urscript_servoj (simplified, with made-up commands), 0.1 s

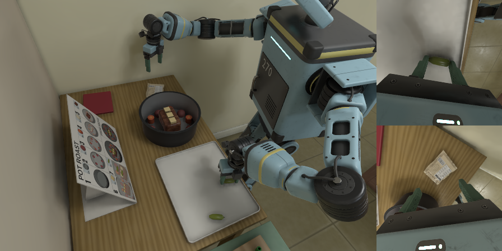R joints 75 34 -53 70 64 -105 63, 559 -308 178, 0 0 -100, -60 -80 0, 92. L joints 87 64 -116 127 63 -67 -19, 285 299 20, 0 4 -100, -100 -1 0, 51. Torso joints 519. Base. Camera 579 716 808, -16 -67 -72, -99 14 8
right: servoj([1.3104, 0.5901, -0.9283, 1.2181, 1.1116, -1.8322, 1.1036])
right: rq_move(41)
left: servoj([1.5184, 1.1195, -2.0333, 2.2189, 1.0942, -1.1763, -0.3383])
left: rq_move(138)
set_torso([0.519])
set_base([0.000, 0.000, 0.0000])

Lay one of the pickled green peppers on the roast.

left: rq_move(144)
set_base([0.000, 0.000, 0.0002])
